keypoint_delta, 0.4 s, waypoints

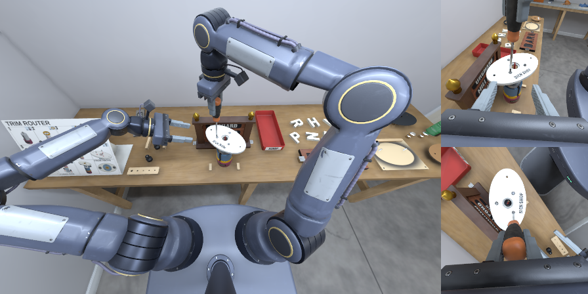R -17 352 393, 0 100 0, -53 0 -85, 29. L -125 438 357, 86 47 21, 23 1 -97, 60. Base. Head -3 56. Camera 727, 0 83 55, 100 0 0

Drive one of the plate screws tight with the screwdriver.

R502500499468499478532499522 L500500500 B500500500
